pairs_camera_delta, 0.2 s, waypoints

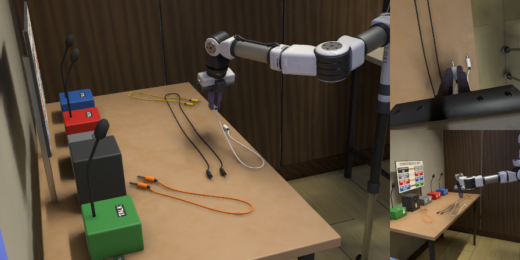R 63 -82 1660, -3 79 61, 93 -20 30, 11. Base. Camera 703, -5 -91 -41

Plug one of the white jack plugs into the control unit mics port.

position x=-1 y=+0 z=+0 grip=-11
